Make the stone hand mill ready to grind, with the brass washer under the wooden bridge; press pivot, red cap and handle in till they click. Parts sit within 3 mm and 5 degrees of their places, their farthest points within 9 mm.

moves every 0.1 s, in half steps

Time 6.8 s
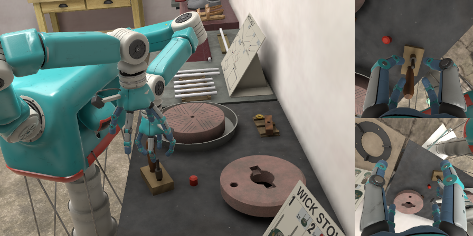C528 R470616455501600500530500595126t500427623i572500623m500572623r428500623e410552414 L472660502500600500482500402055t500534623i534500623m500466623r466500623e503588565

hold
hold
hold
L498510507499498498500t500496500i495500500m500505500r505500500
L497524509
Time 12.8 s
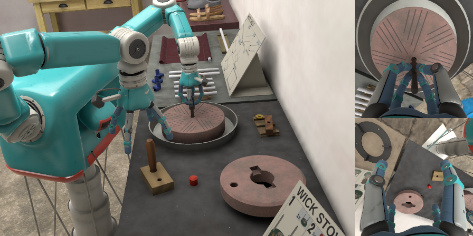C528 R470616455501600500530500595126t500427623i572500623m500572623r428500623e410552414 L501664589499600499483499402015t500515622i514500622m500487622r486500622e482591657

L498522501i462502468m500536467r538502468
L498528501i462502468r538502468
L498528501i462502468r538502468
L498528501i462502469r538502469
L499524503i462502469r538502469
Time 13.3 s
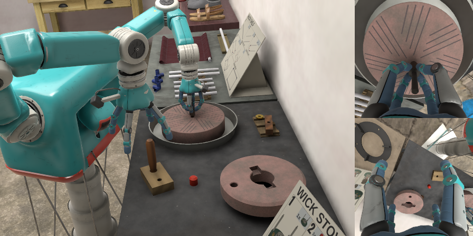C528 R470616455501600500530500595126t500427623i572500623m500572623r428500623e410552414 L501671589499600499483499402015t500515622i514500622m500487622r486500622e484594656

L499522503i462502469r538502469
L498518501i462502469r538502469
L498518501i462502469r538502469
L499518503i462502469r538502469
L499520503i462500467m500536469r538500467
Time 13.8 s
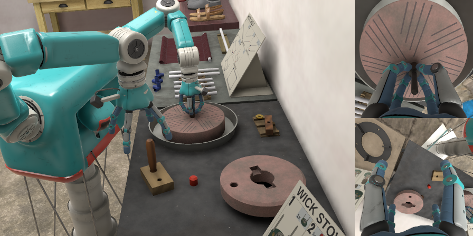C528 R469616455501600500530500595126t500427623i572500623m500572623r428500623e410552414 L501673589500600499483499402014t500515622i514500622m500487622r486500622e485595656

hold
L499518503
L498510501
L498506501
hold
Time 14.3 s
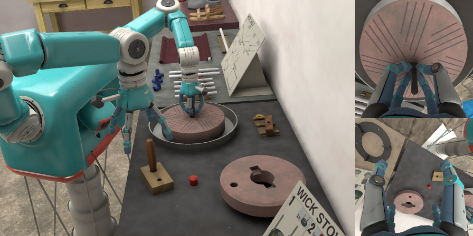C528 R470616455501600500530500595126t500427623i572500623m500572623r428500623e410552414 L501673589499600499483499402014t500515622i514500622m500487622r486500622e485595656

hold
Lt500477485i466500475m500533472r534500475
Lt500483490i473500483m500526482r527500483
Lt500501502i501500502m500506498r499500502
Lt500533507i550500504m500469507r449500504
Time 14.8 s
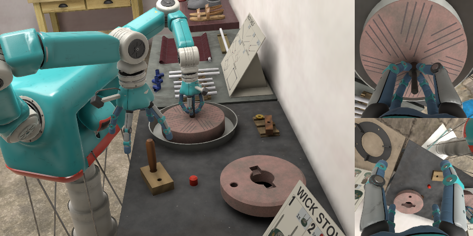C528 R470616455501600500530500595126t500427623i572500623m500572623r428500623e410552414 L501673589499600499483499402018t500517623i516500624m500486623r484500624e485595656

Lt500553502i572500493m500446503r428500493
L500504500t500545500i571500483m500451501r429500483
Lt500526495m500465494r457500481
Lt500513496i518500488m500482495
Lt500508497i509500494m500490497r491500493
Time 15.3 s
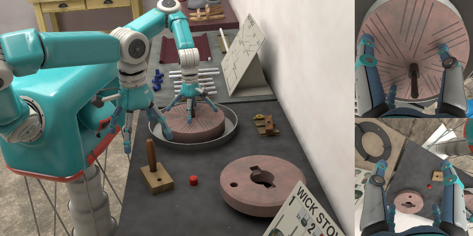C528 R470616455501600500530500595126t500427623i572500623m500572623r428500623e410552414 L501674589499600499483499402126t500571624i592500612m500430624r407500611e485595656

hold
L498494501t500495500i503500497m500504499
L498482501t500487500m500512499
L500464500t500487500i501500499
L500442500t500490499m500511499
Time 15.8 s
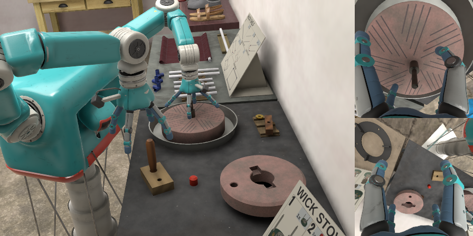C528 R470616455501600500530500595126t500427623i572500623m500572623r428500623e410552414 L501669589499600499483499402108t500561623i596500608m500439623r404500609e484594656

L501426502t500493500m500512500
L509426501500502500500t500495500m500513500
L525440504500504500500t500495500m500513500
L556460509500506500500t500494500m500512500e502484493
L582478513500506500500t500493500m500512500e516492484
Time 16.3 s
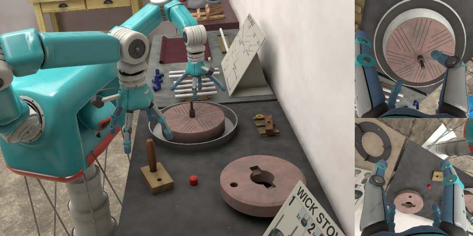C528 R470616455501600500530500595126t500427623i572500623m500572623r428500623e410552414 L510654590499600499479499402081t500551623i596500608m500457623r404500608e481588657

L596492514502506499500t500492500m500512500
L600504515502506499500t500492500m500512500
L602510516501506497500t500492500m500511500
L601514517499506498500t500489500m500505500
L598516516499508498500t500488500m500504500
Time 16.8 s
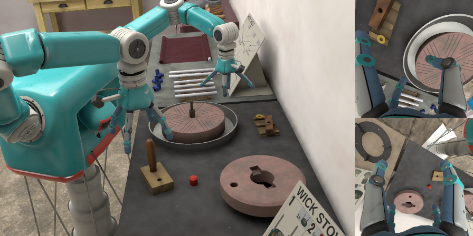C528 R470616455501600500530500595126t500427623i572500623m500572623r428500623e410552414 L537656594499600499474499404053t500537623i596500608m500471623r404500608e490592650

L598520516501508497500t500488500
L598530516501506497500t500496499i499500501m500509498r501500501
L591542514501506497500t500488495i497500503m500520492r503500503
L578556514501506497500t500495499i500500501m500504499r501500500
L563566513501506497500t500491498i497500503m500507497r502500501
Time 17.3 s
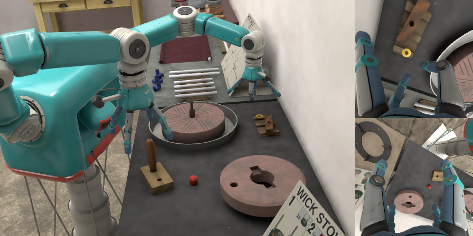C528 R470616455501600500530500595126t500427623i572500623m500572623r428500623e410552414 L561668597499600500468499405027t500524621i596500609m500483620r406500611e501600638

L540566508501506497500t500504502i501500499m500488504r498500498
L522558503499506498500t500504502
L509540501499506498500t500505502r494500495
L501524502m500496501r497500497e504508494
L498508501r498500498
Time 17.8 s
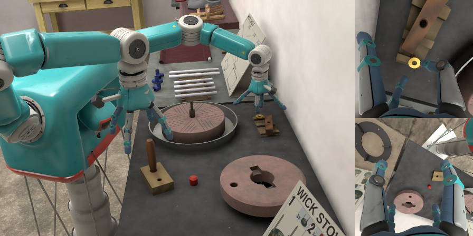C528 R470616455501600500530500595126t500427623i572500623m500572623r428500623e410552414 L566681598500600500463500407040t500527623i594500610m500473623r404500609e505608633

L498498501500502500500
hold
hold
hold
hold
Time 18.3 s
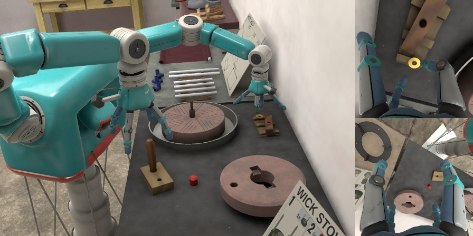C528 R470616455501600500530500595126t500427623i572500623m500572623r428500623e410552414 L566680598500600500462500407040t500527623i594500610m500473623r404500609e505608633

hold
L499508496
L500518494
L501526496
L500528500502498499500
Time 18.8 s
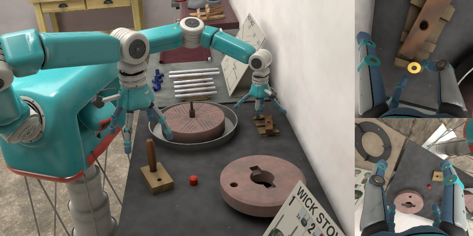C528 R470616455501600500530500595126t500427623i572500623m500572623r428500623e410552414 L567685597500600500463500407040t500527623i594500610m500473623r404500609e506610631

L498522501
L497512499
hold
hold
hold
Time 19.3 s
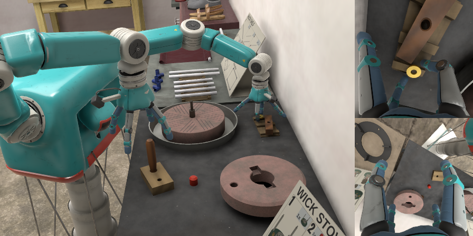C528 R470616455501600500530500595126t500427623i572500623m500572623r428500623e410552414 L566688597500600500463501407040t500527623i594500610m500473623r404500609e506612631

L500498500498502501500t500495500m500504500
L500500500
L498500501t500495500m500504500
Lt500495500m500504500
Lt500495500m500504500
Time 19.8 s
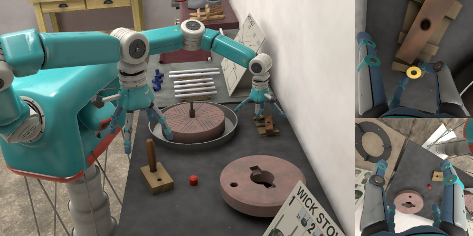C528 R470616455501600500530500595126t500427623i572500623m500572623r428500623e410552414 L567688597500600500462500407029t500520623i594500610m500478623r404500609e506612630

Lt500495500m500504500
Lt500499500m500501500
Lt500496498i501500499m500507497r501500501
L498496501t500492496i499500501m500513494r505500504
L498486501t500489494i496500504m500517492
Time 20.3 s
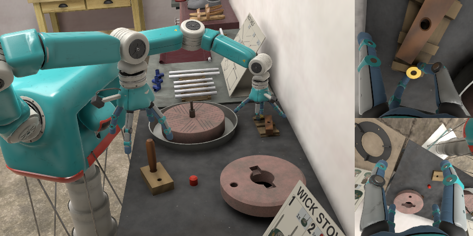C528 R470616455501600500530500595126t500427623i572500623m500572623r428500623e410552414 L566688597500600500462500407024t500518623i594500611m500480622r406500611e506612631

L498474501i494500505r505500504
L489456497t500489495i494500505r505500504
L473442496i495500504r505500504
L447436492r506500504
L422436488i497500502r506500504
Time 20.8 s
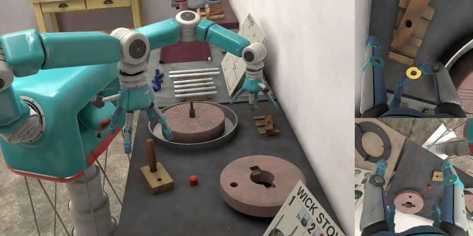C528 R470616455501600500530500595126t500427623i572500623m500572623r428500623e410552414 L558675596500600500462500407024t500517623i586500617m500480622r414500616e503605636

L409442486r506500504
L404448486r506500503
L400454485
L398458486e460464537
L396462484r504500502
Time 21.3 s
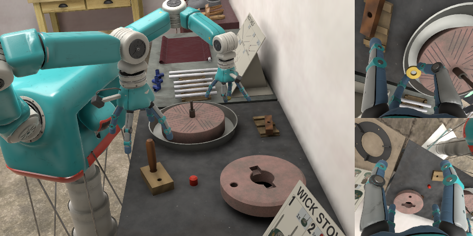C528 R470616455501600500530500595126t500427623i572500623m500572623r428500623e410552414 L532663592501600500462500407024t500517623i583500619m500480622r421500620e491594649

L396462484
L398464484
L399468483498500501500
L409480486
L427492491
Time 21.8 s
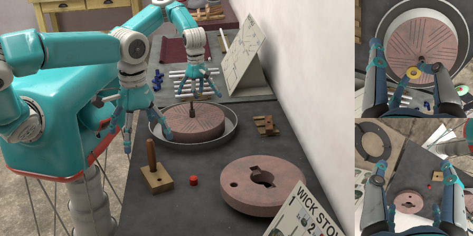C528 R470616455501600500530500595126t500427623i572500623m500572623r428500623e410552414 L505656588501600500462500407024t500517623i583500619m500480622r424500622e482589656

L454504494
L477510495
L491508499
hold
L498498501
hold
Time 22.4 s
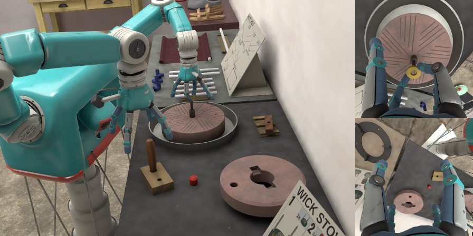C528 R470616455501600500530500595126t500427623i572500623m500572623r428500623e410552414 L501658588500600500462500407024t500517623i583500619m500480622r424500622e482590656

hold
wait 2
L499506503499500503500
L497514503499500504500
L497516503
L498514501
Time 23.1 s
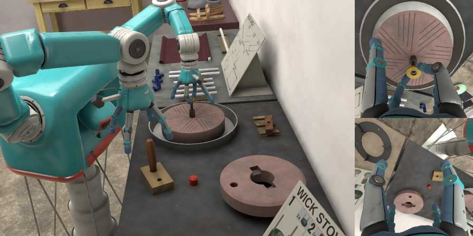C528 R470616455501600500530500595126t500427623i572500623m500572623r428500623e410552414 L501661588498600499462499407024t500517623i583500619m500480622r424500622e482591656

L498516501
L498520501
L498522501
L500522500
L498524501
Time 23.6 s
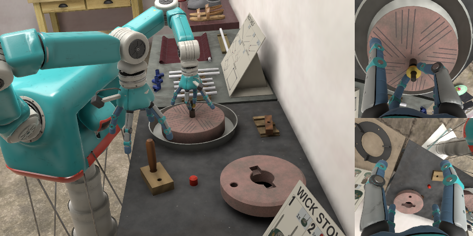C528 R470616455501600500530500595126t500427623i572500623m500572623r428500623e410552414 L501667588498600499462499407024t500517623i583500619m500480622r424500622e484593656

L498522501e507502496
L498514501
L500506500
hold
hold
L498498501
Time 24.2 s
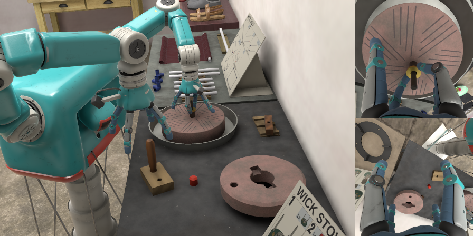C528 R470616455501600500530500595126t500427623i572500623m500572623r428500623e410552414 L501671588498600499462499407024t500517623i583500619m500480622r424500622e485594655

hold
Lt500490495m500515493
Lt500504502i505500497m500502501r495500498
Lt500532506i512500491m500467506r485500491
Lt500568493i518500485m500434494r477500483
Lt500576476i518500483m500421475r477500480
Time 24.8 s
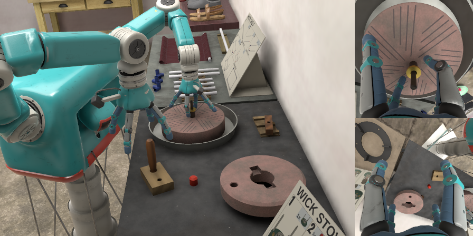C528 R470616455501600500530500595126t500427623i572500623m500572623r428500623e410552414 L501671588498600499462499407084t500550629i593500612m500452629r411500615e485594655

Lt500554472r483500484
Li507500492m500471477
Lt500510490m500489488
hold
hold
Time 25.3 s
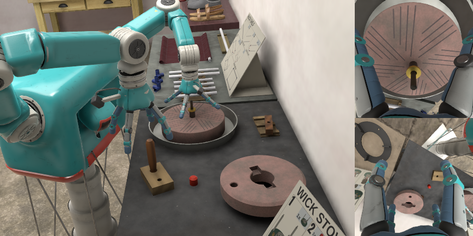C528 R470616455501600500530500595126t500427623i572500623m500572623r428500623e410552414 L501671588498600499462499407126t500604601i604500601m500397602r396500600e485594655

Rt500494497i506500497m500506497r494500497
Rt500483491i517500491m500517491r483500491
Rt500474482i527500482m500527482r473500482
Rt500475480i526500479m500526479r474500479
Rt500484484i518500483m500518483r482500483
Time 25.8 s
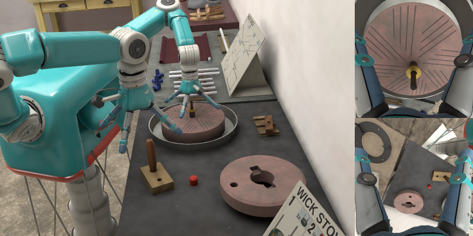C528 R470616455501600500530500595126t500400604i599500606m500599606r401500606e410552414 L501671588498600499462499407126t500604600i604500601m500398602r396500600e485594655

hold
hold
hold
hold
hold
L500486500
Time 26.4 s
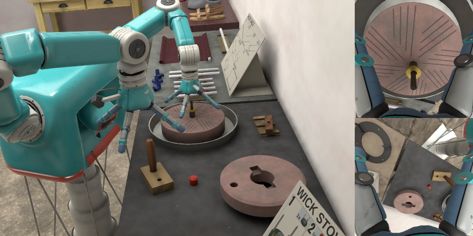C528 R470616455501600500530500595126t500401605i604500600m500604600r396500600e410552414 L501670588498600499462499407126t500604600i604500601m500398602r396500600e485594655

L500474500
L500458500
L498444501
L498444501
L498450501
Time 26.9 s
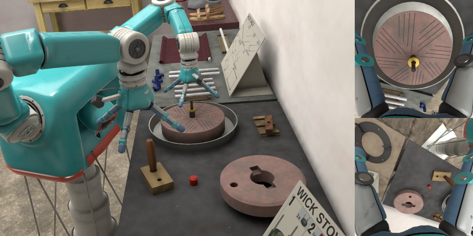C528 R470616455501600500530500595126t500401605i604500600m500604600r396500600e410552414 L501658588498600499462499407126t500605599i604500600m500398602r396500600e482590656

L500464500
L500476500
hold
hold
L498498501
hold
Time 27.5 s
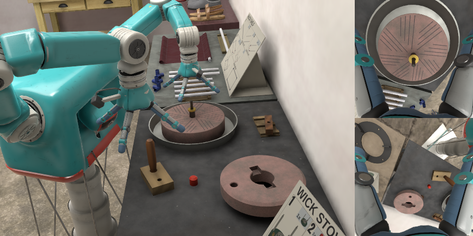C528 R470616455501600500530500595126t500401605i604500600m500604600r396500600e410552414 L501654588498600500462499407126t500605599i604500600m500398602r396500600e480588657

hold
B502500499
B512500492
B525500482
B531499475
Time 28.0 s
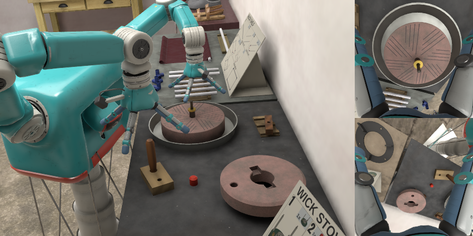C528 R474616451501600500533500594126t500401605i604500600m500604600r396500600e414552412 L509654583499600499460499408126t500605599i604500600m500398602r396500600e488588654

B526500476
B513500487
hold
hold
hold
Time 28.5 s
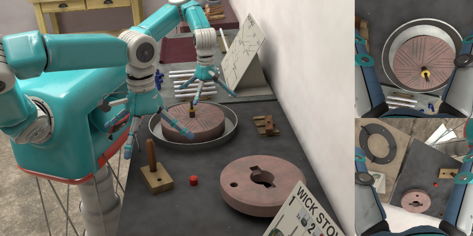C528 R476616447501600500537500593126t500401605i604500600m500604600r396500600e414552410 L515654578498600500456499410126t500605599i604500600m500398602r396500600e500588648

hold
hold
hold
hold
hold
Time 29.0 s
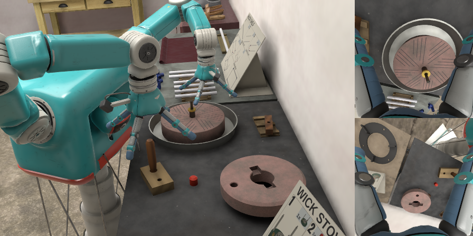C528 R477616447501600500536500593126t500401605i604500600m500604600r396500600e415552410 L515654578498600500457499410126t500605599i604500600m500398602r396500600e500588648

hold
B500500500
hold
hold
hold
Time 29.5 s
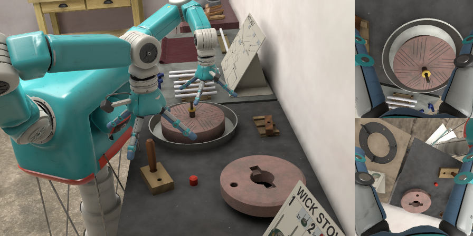C528 R477616447501600500536500593126t500401605i604500600m500604600r396500600e415552410 L515655578498600500457499410126t500605599i604500600m500398602r396500600e499588648

R505502503500488500500t500503502i493500507m500493507r507500507 L504498492500510500500t500495505i493500507m500504504r507500507
R514510504500478500500t500512509i488500510m500488510r512500510 L508500485500522500500t500489509i488500510m500509507r512500510
R527520506500472500500t500512509 L516502472500528500500t500490508i490500508
R537526509500470500500i492500505m500492505r508500505 L523502461500528500500t500496501i492500505m500508505r508500505
R546534510500470500500t500496496i501500500m500501500r499500500 L529504448500530500500
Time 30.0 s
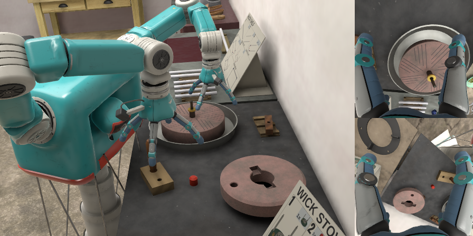C528 R483621449500600500514500599126t500412614i591500611m500591611r409500611e421554411 L520655571498600500439499421126t500592612i591500611m500409611r409500611e506589643

R554542511500470500500t500501500i495500503m500495503r505500503 L533504441499532498500t500501497i495500503m500505503r505500503
R559546512500468500500t500502501 L535506435499532498500t500494504m500504503r504500503
R559546514501466497500t500504503i494500503m500494503r506500503 L537506435498534501500t500499501i493500505m500507505r507500505
R559546514501464497500 L539506432498534501500t500497502i499500501m500502501r501500501
R559546514500464500500 L537504433499534498500t500496502i496500502m500504502r504500502e536506431
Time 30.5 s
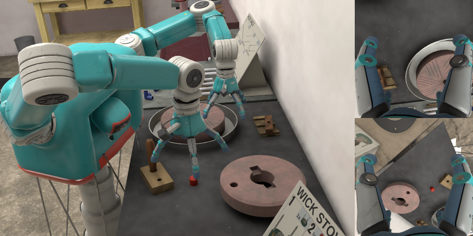C528 R500634452500600500482500598126t500413614i587500614m500587614r413500614e439560415 L530658553498600500417498444126t500589613i586500615m500415615r415500615e518594626

R559546514500466500500 L537504433499536498500t500497502i501500499m500499499r499500499
R561546513501464497500 L537504433499536498500
R561546513501464497500 L537506435499536498500m500498499
R559546514500464500500 L537506435499536498500
R559548514500464500500 L537506433499536498500
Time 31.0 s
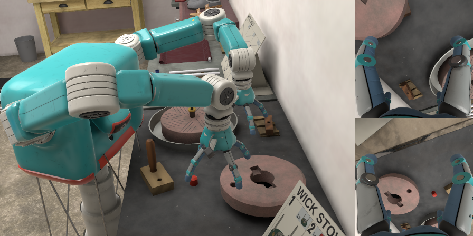C528 R517648455500600500450500587126t500413614i587500614m500587614r413500614e455572421 L541660535499600500403499475126t500587614i586500614m500414614r414500615e526597607

R559548514499464498500 L537506433499534498500
R557548513499466498500 L537506433499534498500
R555550513499466498500 L537506435500536500500
R550550511500466500500 L537508435500536500500
R543546509502468499500 L535512435497534499500
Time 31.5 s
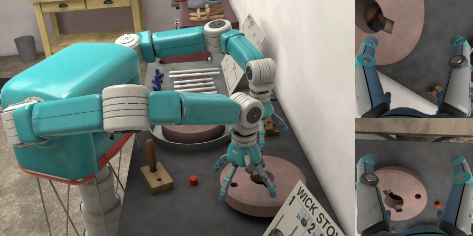C528 R532662458499600500425499566126t500413614i587500614m500587614r413500614e468588430 L551662516498600501400498508126t500587614i586500614m500414614r414500614e528602586

R530538507501470497500 L533516442497532499500
R519530506499470498500 L528518451499532498500
R510520505499472498500 L521518461499530498500
R503512501500474500500 L515518474499528498500
R498504501500484500500 L506514487499528498500
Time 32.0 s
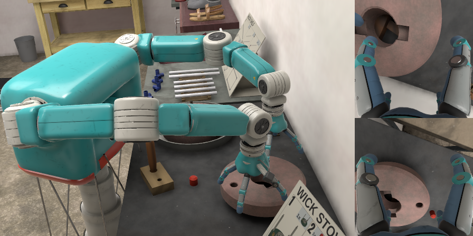C528 R536669459500600500411500545126t500413614i587500614m500587614r413500614e471596434 L558668505499600500407499536126t500587614i586500614m500413614r414500614e526607571

L501510496499526498500
L500504500499514498500
hold
hold
L498496501500500500500
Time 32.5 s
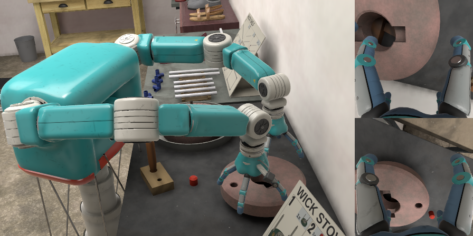C528 R536669459500600500410500545126t500413614i587500614m500587614r413500614e471596434 L558669505500600500410500544126t500587614i586500614m500413614r414500614e526609570

hold
hold
R501498502
hold
hold
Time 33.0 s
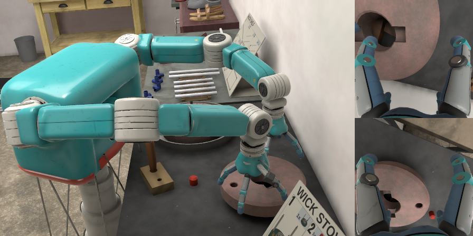C528 R537669460500600500411500545126t500413614i587500614m500587614r413500614e472596434 L558669505500600500410500544126t500587614i586500614m500413614r414500614e526609570

hold
hold
R498496501
R496494501
R496492501
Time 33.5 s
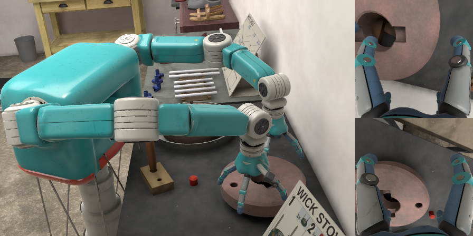C528 R536669460500600500411500545126t500413614i587500614m500587614r413500614e471596434 L558669505500600500410500544126t500587614i586500614m500413614r414500614e526609570

hold
hold
hold
R501508502 L498508501
R503520503 L498520501
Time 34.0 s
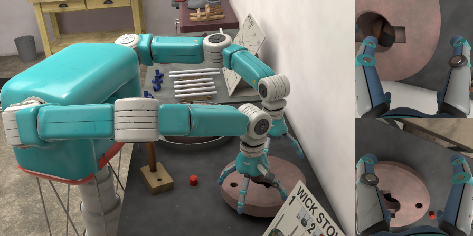C528 R537670460500600500411500545126t500413614i587500614m500587614r413500614e472596434 L558671505500600500410500544126t500587614i586500614m500413614r414500614e526609570

R501530504 L499530503
R501530502 L499530503
R498524501 L498524501499500498500
R498516501 L498516501
R498506501
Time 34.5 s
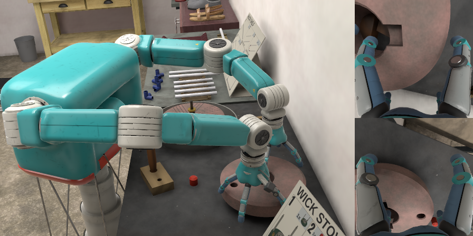C528 R537677460500600500411500545126t500413614i587500614m500587614r413500614e473601435 L558678505500600500410500544126t500587614i586500614m500413614r414500614e526613569

R498500501
hold
hold
R498498501t500506505i492500505m500492505r508500505 L500498500t500492505i493500505m500508505r507500505
R498500501t500510507i489500507m500489507r511500507 L500500500t500489507i489500507m500511507r511500507
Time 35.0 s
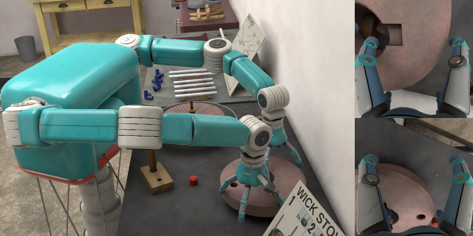C528 R537678460500600500411500545126t500416616i583500616m500583616r417500616e473601435 L558678505500600500410500544126t500583617i583500616m500417616r417500617e526613569

Rt500511507i489500507m500489507r511500507 Lt500489507i489500507m500511507r511500507
Rt500511505i490500505m500490505r510500505 Lt500491505i489500505m500510505r511500505
Rt500509503i490500503m500490503r510500503 Lt500492503i490500503m500511503r511500503
Rt500507502i490500502m500490502r510500502 Lt500493502i490500502m500510502r510500502
Rt500498499i487500501m500504499r502500501 Lt500507497i498500501m500496499r513500501
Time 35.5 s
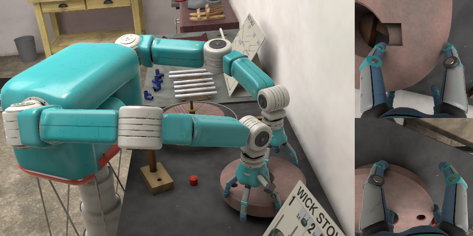C528 R537678460500600500410500545126t500429623i567500623m500572622r428500622e473602435 L558678505500600500410500544126t500572622i572500622m500428622r433500623e526613569

Rt500492497i487500500 Lr512500500
Ri488500500 Lr511500499
Ri488500500m500502499 Lm500498499r511500500
Ri488500500r502500501 Lr512500500
Ri488500500 Lr513500500
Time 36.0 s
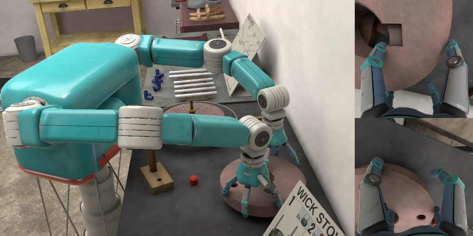C528 R537678460500600500410500545126t500421620i548500623m500577620r428500622e473601435 L558678505500600500410500544126t500579620i572500622m500422620r452500623e526613569

Ri488500500 Lr512500500
Ri488500500 Lr512500500
Ri488500500m500501500 Lr512500500
Ri488500500 Lr512500500
Ri488500500 Lr512500500
